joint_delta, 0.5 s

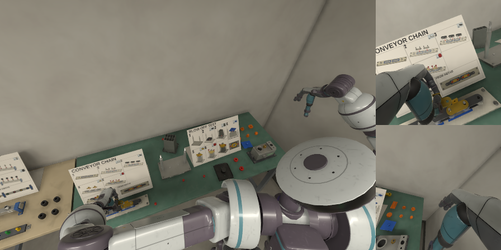R joints 109 57 -52 113 -107 101 -132, 667 -276 1341, 0 0 -100, 100 0 0, 119, tips 21 -14 152, 30 130 154, 6 130 155. L joints 63 129 -103 103 24 22 87, 178 809 946, 11 -20 -97, -91 -42 -2, 0, tips 24 -48 133, 28 -66 135, 9 -56 79. Torso joints 496. Base. Camera -167 371 2012, 68 3 -73, 6 -100 1

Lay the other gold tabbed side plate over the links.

R499500499500499499499500 L590472408415553523488500t501493496i501506496m500500500 B500500500
